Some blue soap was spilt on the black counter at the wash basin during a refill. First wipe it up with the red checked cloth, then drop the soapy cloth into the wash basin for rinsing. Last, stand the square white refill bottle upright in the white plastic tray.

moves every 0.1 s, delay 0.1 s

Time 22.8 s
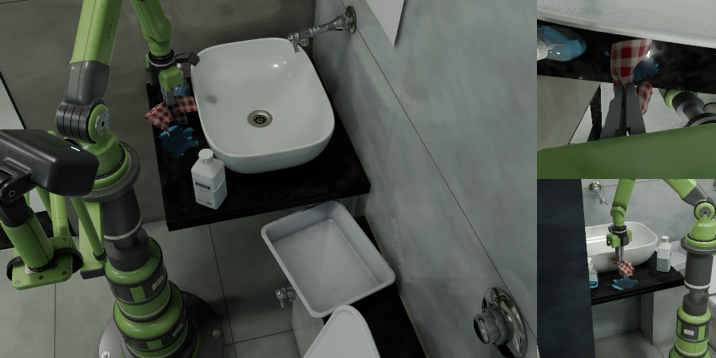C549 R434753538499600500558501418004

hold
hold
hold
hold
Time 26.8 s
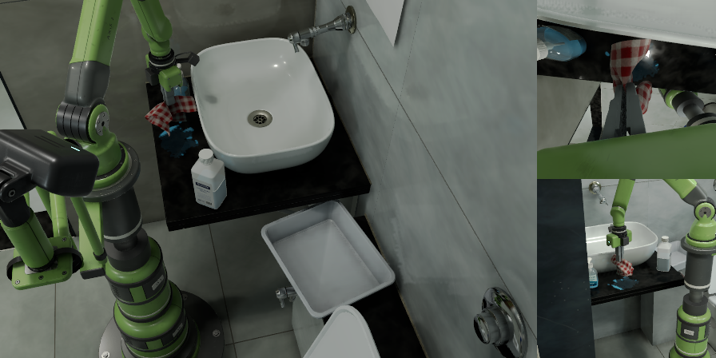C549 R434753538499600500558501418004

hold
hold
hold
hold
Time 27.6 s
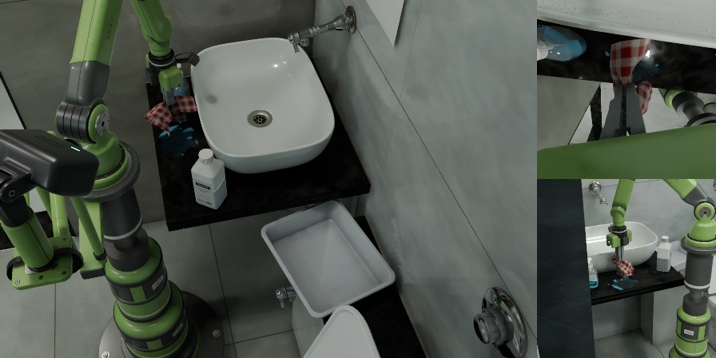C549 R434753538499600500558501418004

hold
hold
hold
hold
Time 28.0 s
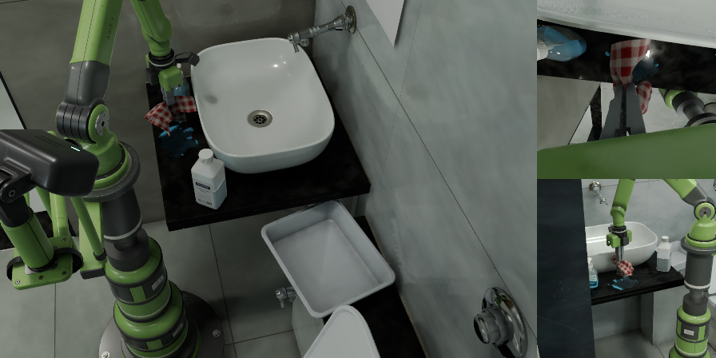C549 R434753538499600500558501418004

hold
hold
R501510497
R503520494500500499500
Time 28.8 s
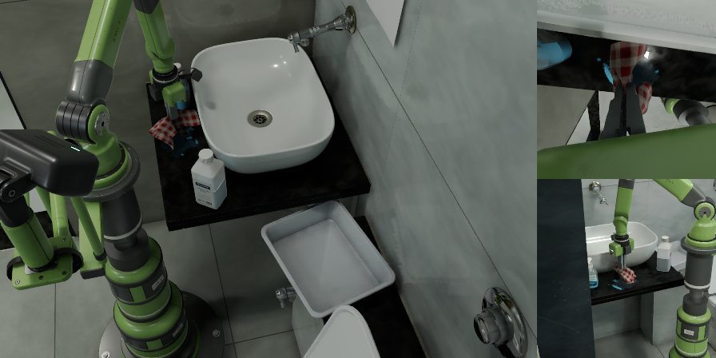C549 R435765536500600500558500418004

R496525522
R495522524
R494521523
R495521520500500501500
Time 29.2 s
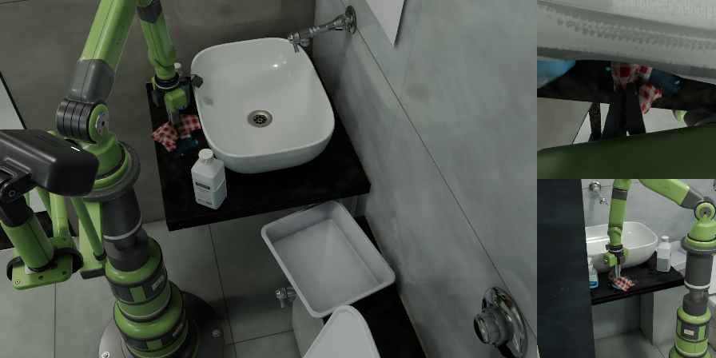C549 R434775544500600500558500418004

R496520515
R498518510501500502500
R499511503
R502505497
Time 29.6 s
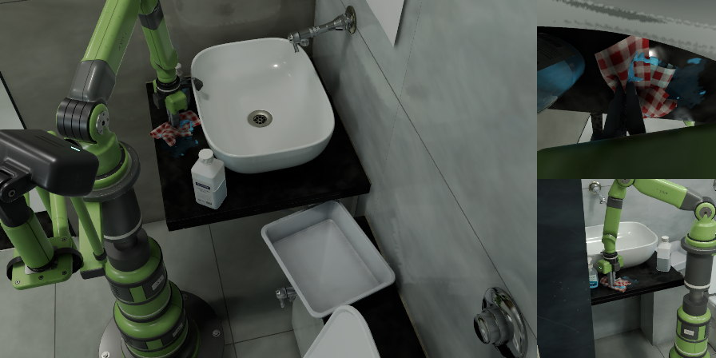C549 R432783549498600500558501418004

R503502491
R504502486
R504502486499500499500
R503502489
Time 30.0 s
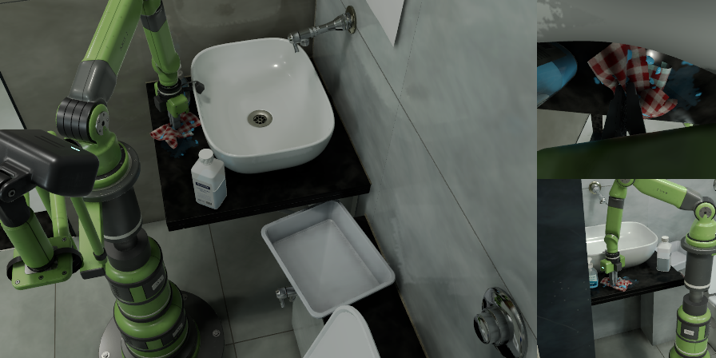C549 R433783546498600501558502418004

R501502496
R500502502
R499502508
R498502512
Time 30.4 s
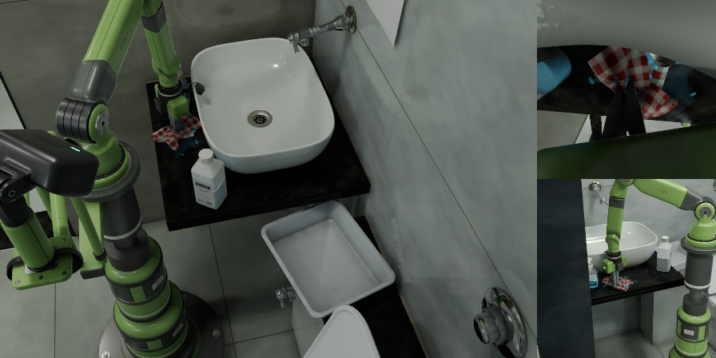C549 R434783545499600500558501418004

R498502511501500501500
R499502507
R501502500
R502502494
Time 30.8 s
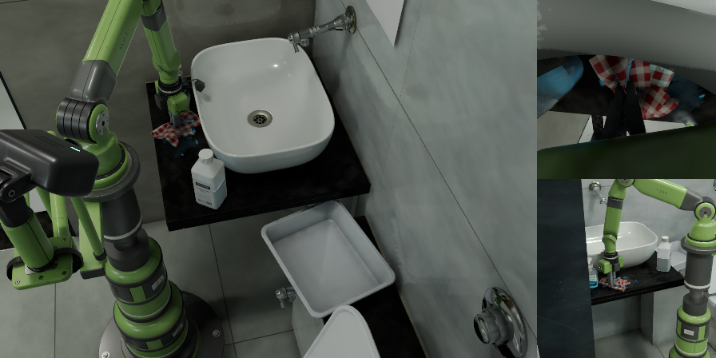C549 R433783549498600501558502418004

R504502486500500499500
R506502479499500499500
R507502474
R507502472499500499500
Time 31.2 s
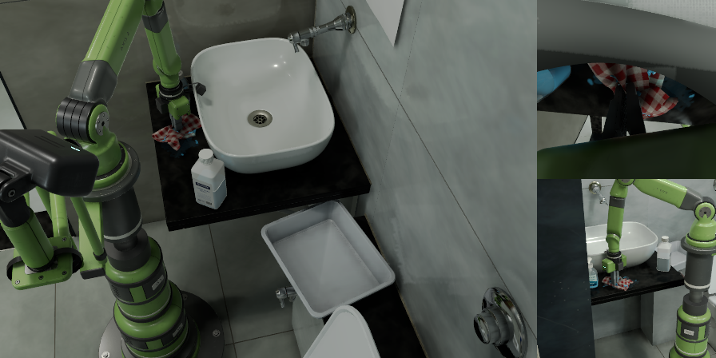C549 R435783544499600501558501418004

R507502472
R506502474499500499500
R505502480
R503502487
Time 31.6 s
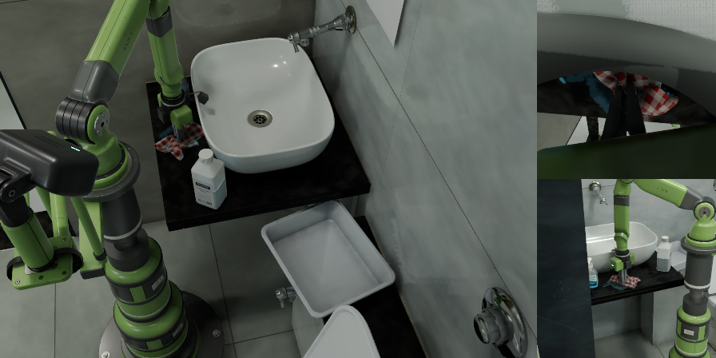C549 R438783534500600500558500418004

R501502495
R499500501
R497491506
R496478509
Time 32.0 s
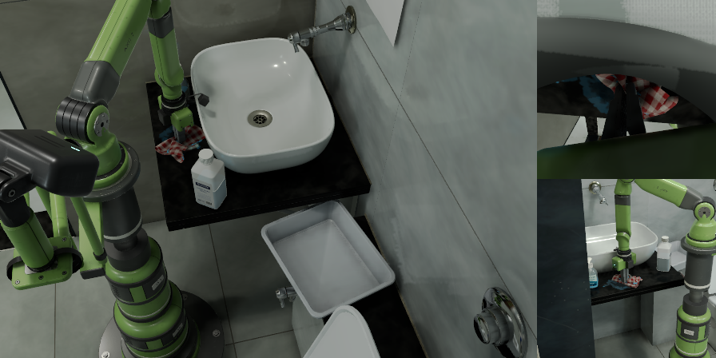C549 R438782533500600500558500418004

R494462510501500501500
R493452508
R492448507
R493450506
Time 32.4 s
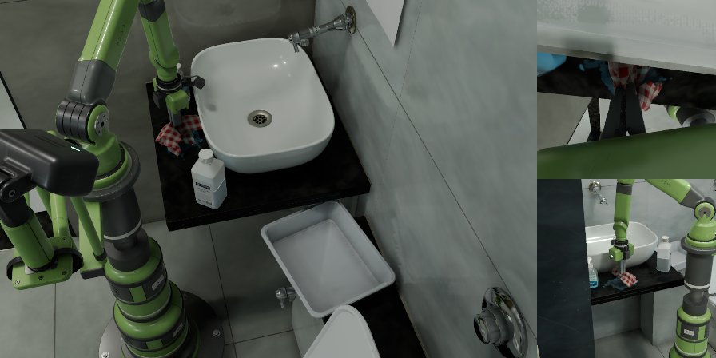C549 R436767537499600501558501418004

R495460504
R497473503500500501500
R498486501
hold
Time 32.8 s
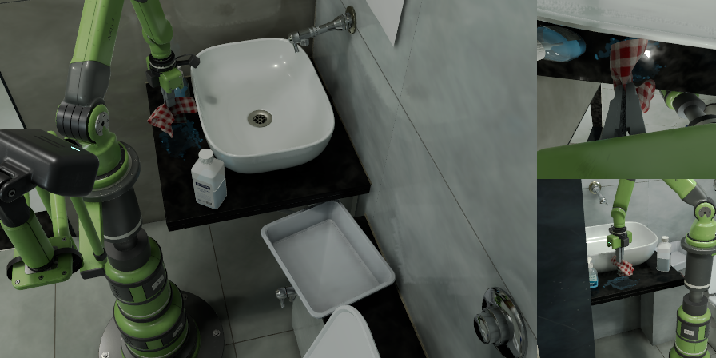C549 R434753538498600501558502418004

hold
hold
hold
hold
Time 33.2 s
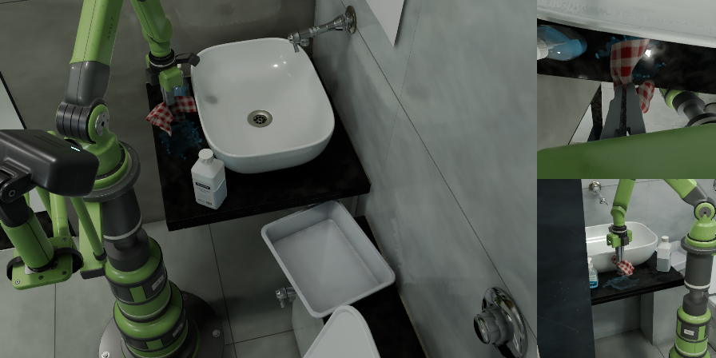C549 R434753538498600501558502418004

hold
hold
hold
hold
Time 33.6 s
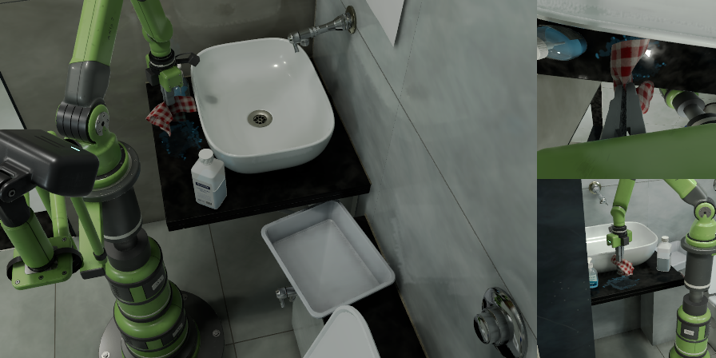C549 R434753538498600501558502418004

hold
hold
hold
hold
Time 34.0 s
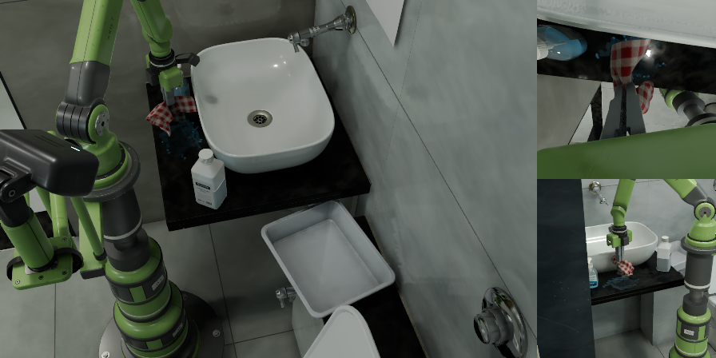C549 R434753538498600501558502418004

hold
hold
hold
hold
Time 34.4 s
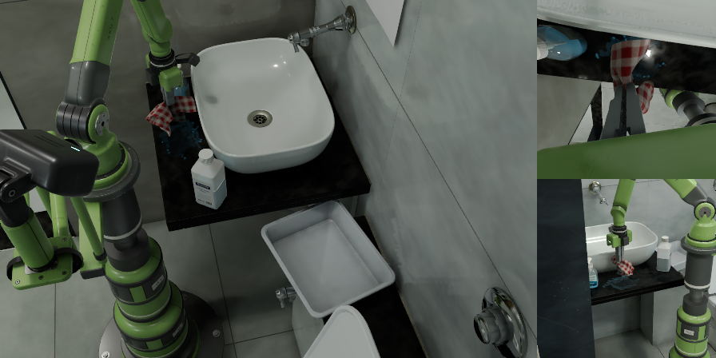C549 R434753538498600501558502418004

hold
hold
hold
hold
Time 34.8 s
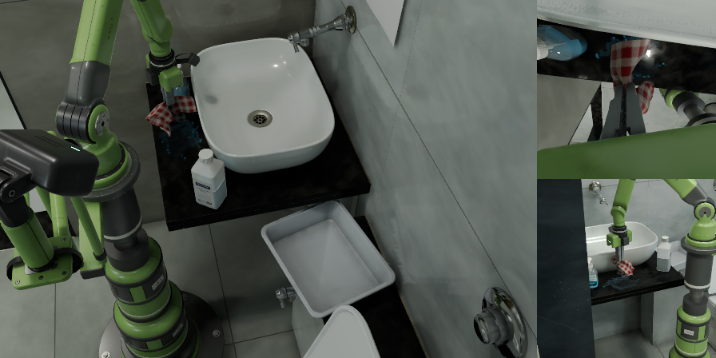C549 R434753538498600501558502418004

hold
hold
hold
hold
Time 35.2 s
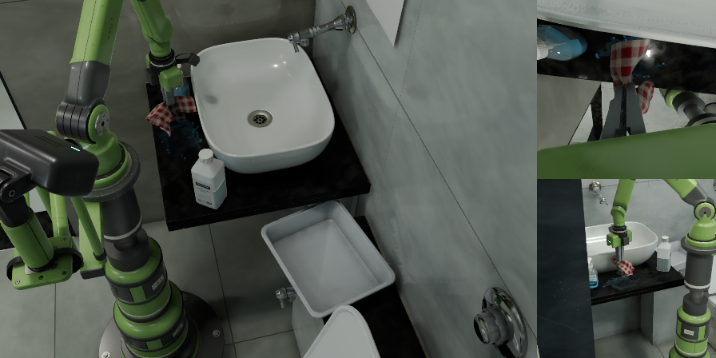C549 R434753538498600501558502418004

hold
hold
hold
hold
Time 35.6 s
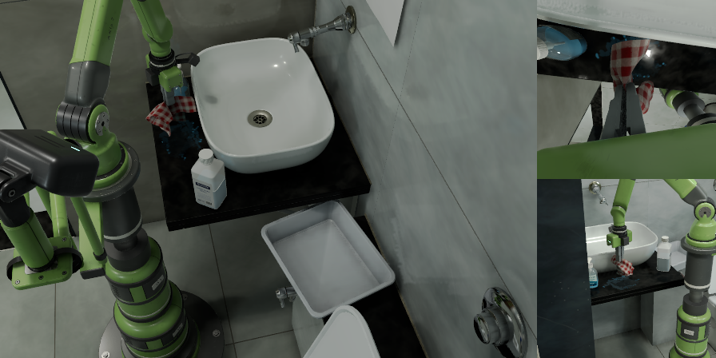C549 R434753538498600501558502418004

hold
hold
hold
hold
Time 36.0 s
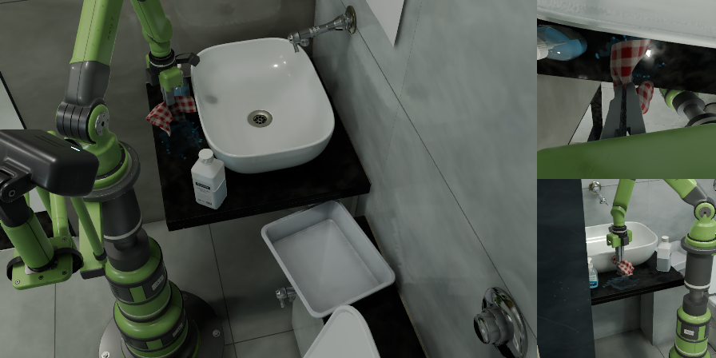C549 R434753538498600501558502418004

hold
hold
hold
hold
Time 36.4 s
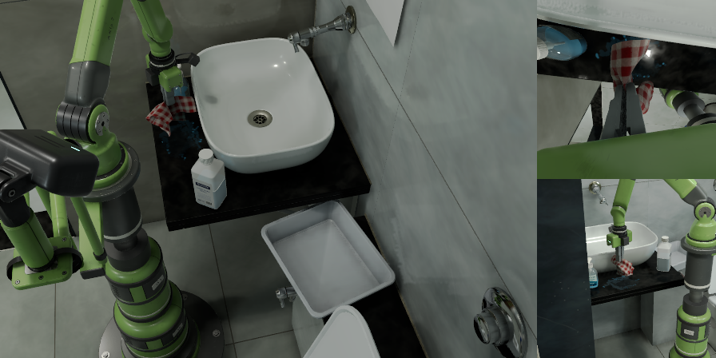C549 R434753538498600501558502418004

hold
hold
hold
hold
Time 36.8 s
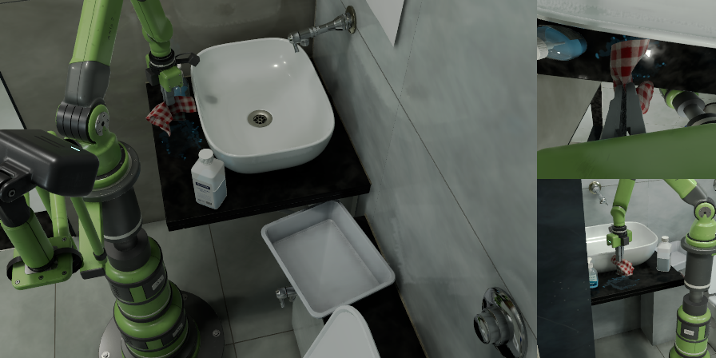C549 R434753538498600501558502418004

hold
R501501500500499499500
R502507499502496498500
R504514498504493498500
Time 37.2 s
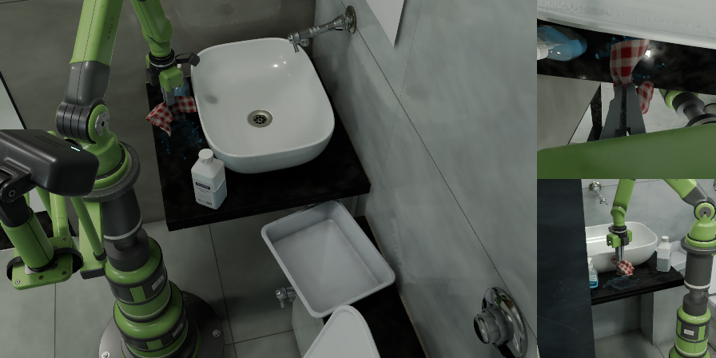C549 R434753538499600501558502419004

R507521497506490497500
R508525497507488495500
R508529499508487495500
R506530504509488495500
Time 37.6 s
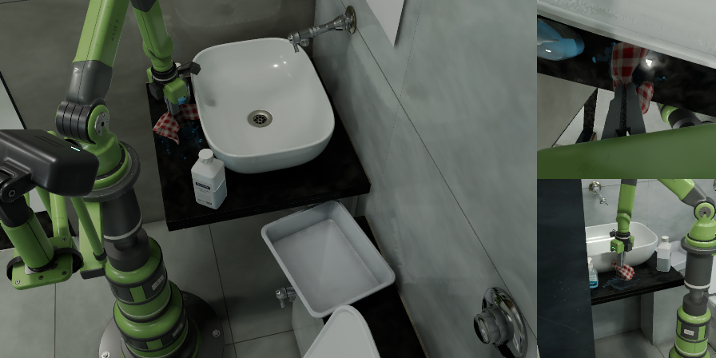C549 R436761537503600509570505428004

R504530513509492496500
R502528521508496497500
R500527525507499498500
R499526523505500498500
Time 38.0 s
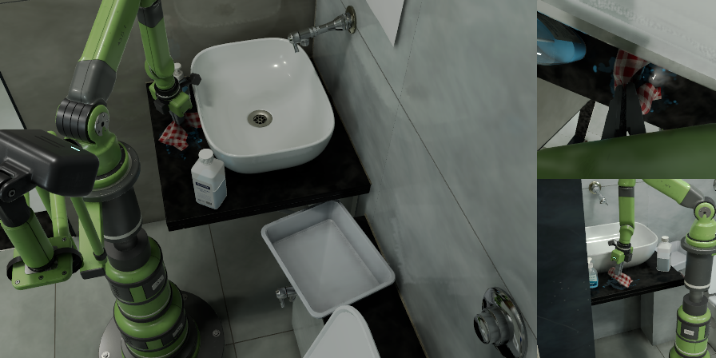C549 R438773543506598521576509436004

R498524517503500499500
R498520511502500500500
R499512504
R501505498
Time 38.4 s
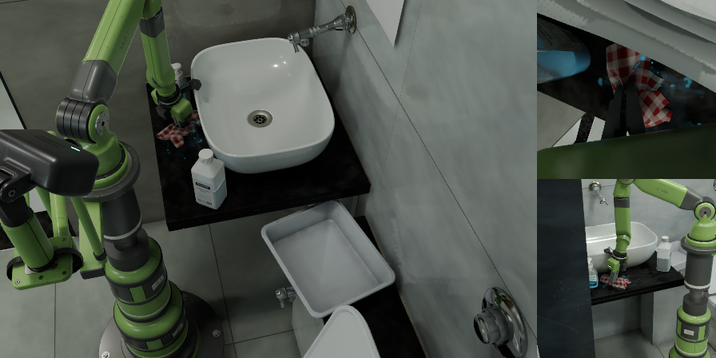C549 R437782549507597525576510436004

R502502492
R503502486
R504502481499500499500
R505502479
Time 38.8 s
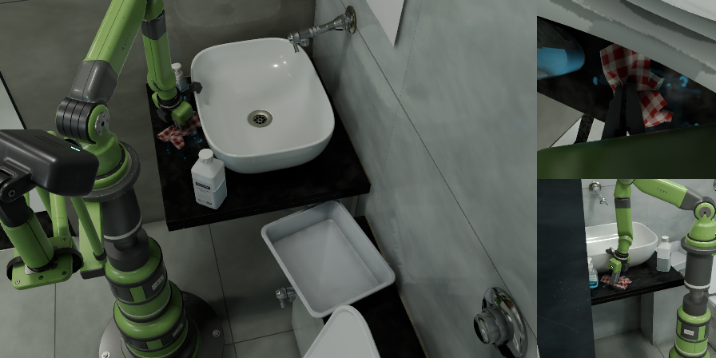C549 R438782547507596525576511436004

R505502478
R505502477499501499500
R505502477
R505502478499500499500
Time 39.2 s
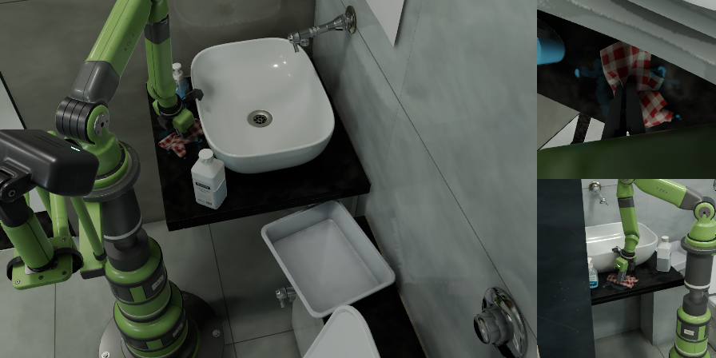C549 R440782539509596525576509436004

R505502479499500499500
R504502480
R503502483
R502502487
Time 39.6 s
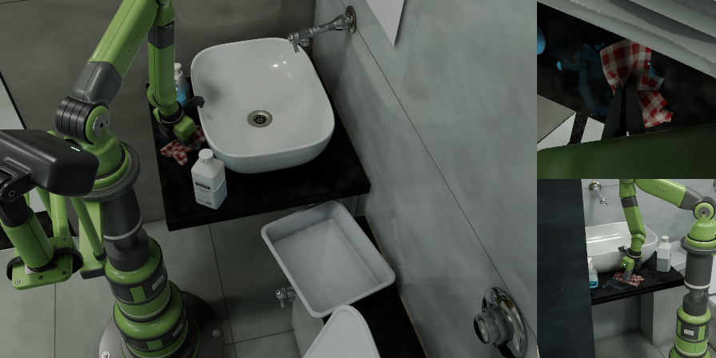C549 R442782531510596525576508436004

hold
R500502499
R498502506
R497502512
